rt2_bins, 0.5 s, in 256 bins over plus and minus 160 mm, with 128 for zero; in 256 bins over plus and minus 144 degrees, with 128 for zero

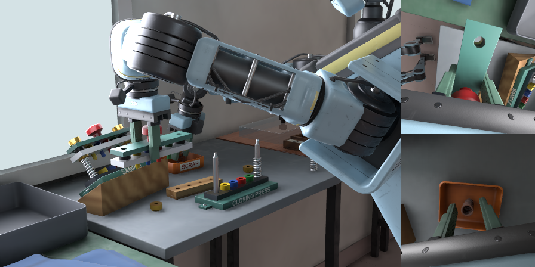R 727 -191 43, 26 1 -96, -1 -100 -1, 41. L 532 223 170, -1 -2 -100, 98 -19 -1, 40. Base. Camera -260 1271 518, 52 -82 -23, -85 -53 -2

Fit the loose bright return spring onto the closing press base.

0 127 128 140 128 128 128 152 128 128 128 128 128 128 186 128 128 128
